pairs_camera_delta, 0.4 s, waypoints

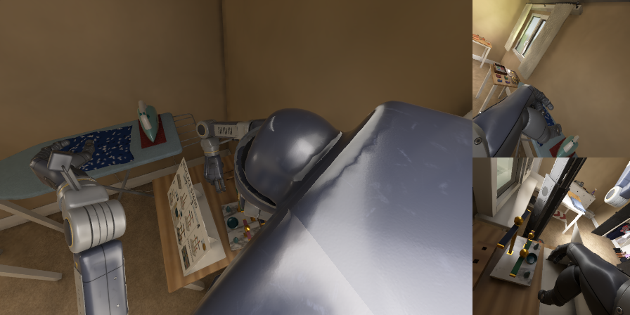R -63 103 779, 11 61 78, 6 78 -62, 64, tips 15 7 124, 24 85 126, 6 86 125, -10 40 66, -21 39 59. L -369 -31 419, -17 -62 77, 98 -1 20, 19, tips 15 -23 125, 15 -71 126, 6 -43 75, -10 -41 66, -22 -39 59. Base. Head -60 52. Camera 1665, 0 -61 -79

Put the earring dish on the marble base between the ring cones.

R: position x=-2 y=-6 z=-4 rotation rx=+0.0 ry=+0.0 rz=-0.1 grip=+1 thumb thumb_x=+0 thumb_y=+0 thumb_z=+0 index index_x=+0 index_y=+0 index_z=+0 ring ring_x=+0 ring_y=+0 ring_z=+0 little little_x=+0 little_y=+0 little_z=+0 | L: position x=+0 y=+0 z=+0 grip=+1 thumb thumb_x=+0 thumb_y=+1 thumb_z=+0 index index_x=+0 index_y=+0 index_z=+0 middle middle_x=+0 middle_y=+0 middle_z=+0 ring ring_x=+0 ring_y=+0 ring_z=+0 little little_x=+0 little_y=+0 little_z=-1 | base forward=+0 left=+0 turn_left=+0.0
